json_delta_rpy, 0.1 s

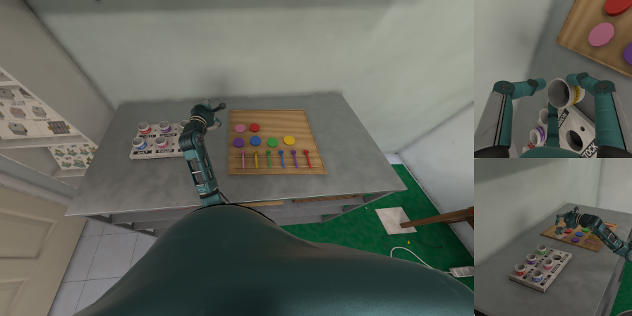R 657 -10 144, 74 -25 -63, -60 19 -78, 44, tips 0 -22 148, 30 17 152, -30 17 152. Base. Camera 98 -15 639, 53 -11 -84, -21 -98 0

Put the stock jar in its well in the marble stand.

{"arm": {"position": {"x": -5.7, "y": 26.0, "z": -3.0}, "rotation": {"roll": 0.0, "pitch": -0.1, "yaw": 2.9}, "grip": 0.20}}
